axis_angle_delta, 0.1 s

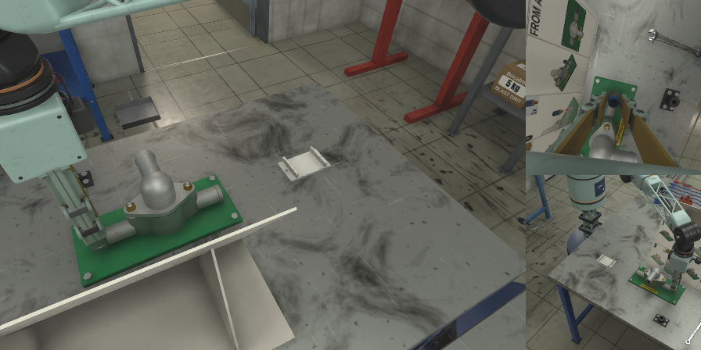R 1011 -536 81, 1 -1 -100, 11 -99 1, 34. Camera 923 -121 538, -33 -60 -73, -88 47 2

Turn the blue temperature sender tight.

position: 0.0 0.0 -0.1; rotation: -0.01 0.02 1.00 21.0
